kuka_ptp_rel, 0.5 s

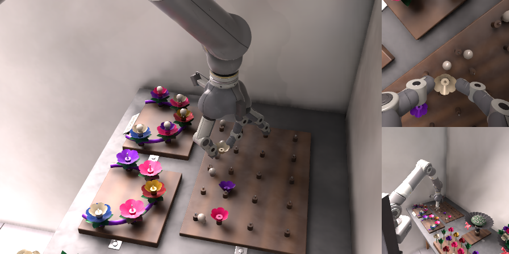R joints 32 47 20 92 -34 51 -21, 637 -179 867, 2 1 -100, 100 8 2, 30, tips 0 -28 176, 30 114 166, 0 25 178, -30 114 165. Torso joints 775. Base. Camera 125 -850 1565, 43 67 -61, 84 -54 0

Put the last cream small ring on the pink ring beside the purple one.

PTP_REL {A1 7.06, A2 -12.68, A3 3.47, A4 21.73, A5 1.32, A6 -9.88, A7 -1.50}
GRIP(15.0)
SET_index({index_x 0.0, index_y -3.8, index_z 2.7})
SET_ring({ring_x 0.0, ring_y -12.2, ring_z 7.1})
